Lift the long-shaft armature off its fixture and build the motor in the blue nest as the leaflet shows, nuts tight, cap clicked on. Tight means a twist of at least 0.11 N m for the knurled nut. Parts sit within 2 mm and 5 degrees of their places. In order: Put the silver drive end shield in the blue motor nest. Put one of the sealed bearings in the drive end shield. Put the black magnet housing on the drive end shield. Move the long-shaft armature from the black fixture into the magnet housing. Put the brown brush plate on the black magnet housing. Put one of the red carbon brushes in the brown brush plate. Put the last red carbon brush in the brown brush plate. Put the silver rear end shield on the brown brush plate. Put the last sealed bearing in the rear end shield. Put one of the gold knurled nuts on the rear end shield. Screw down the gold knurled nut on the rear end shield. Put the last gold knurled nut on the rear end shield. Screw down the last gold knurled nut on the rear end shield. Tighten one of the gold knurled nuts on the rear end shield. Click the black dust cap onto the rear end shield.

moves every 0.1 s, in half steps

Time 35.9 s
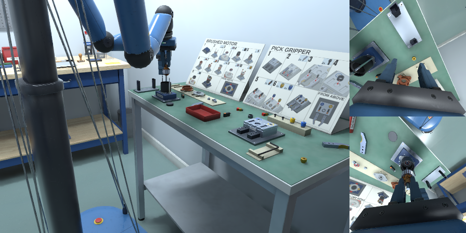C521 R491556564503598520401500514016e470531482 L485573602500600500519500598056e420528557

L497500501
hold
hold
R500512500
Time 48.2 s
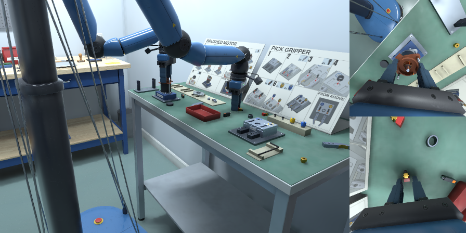C521 R569596523500600500451500413027e503522481 L490575564500600500537500593052e415532542

R500498500
hold
hold
R500496500 L500496500
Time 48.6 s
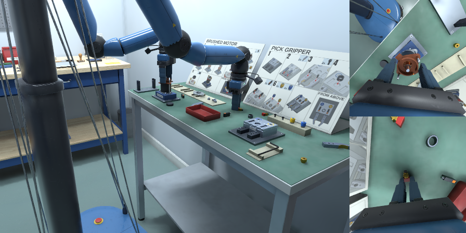C521 R569596523500600500451500413014e503522481 L490575564500600500537500593062e415532543

R495478503 L498476499
R486460510500506500500 L498454499501500498500
R462452525500532500500 L500438500503500492500
R438454540500556500500 L496436505505498487500
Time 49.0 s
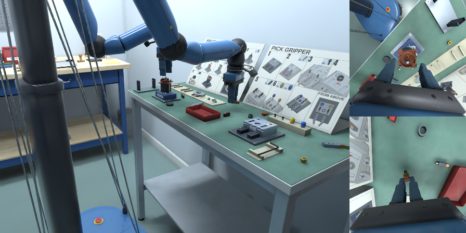C521 R565588526500600500442500419014e499524481 L491566564503600501537498593062e415532543

R424456548500566500500 L487462525503492491500
R419458551499568502500 L479494550501486498500
R419462553499568502500 L475512574498480506500
R421464553499568502500 L470520589497476509500
